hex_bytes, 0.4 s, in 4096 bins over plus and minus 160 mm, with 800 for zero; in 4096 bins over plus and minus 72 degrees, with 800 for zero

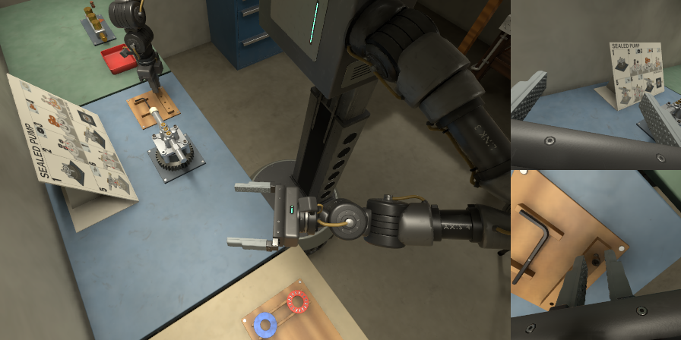R -369 828 899, 0 100 0, 9 0 100, 22. L -30 564 256, -99 7 8, 8 5 100, 110. Base. Camera 868, 1 84 54, 100 -1 0

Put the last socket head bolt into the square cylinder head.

8037FE7F6800800800FFE800800800800800800000800800800
